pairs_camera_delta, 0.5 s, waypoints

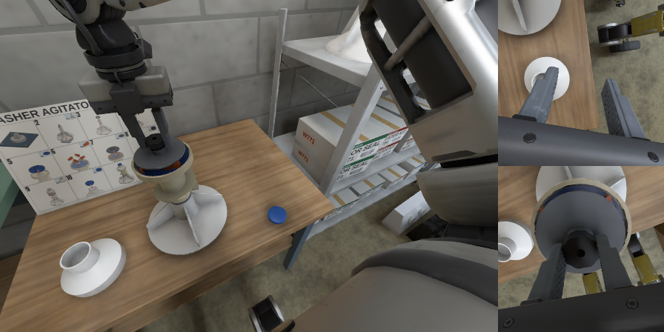R -182 -51 354, 0 70 71, 96 -19 19, 32. L -328 77 203, 34 64 69, 10 71 -70, 46. Base. Camera 517, 0 -71 -71

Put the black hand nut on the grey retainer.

R: position x=+0 y=+1 z=+3 rotation rx=+0.0 ry=+48.0 rz=+48.1 grip=-10 | L: position x=+0 y=+0 z=+0 | base forward=+0 left=+0 turn_left=+0.0
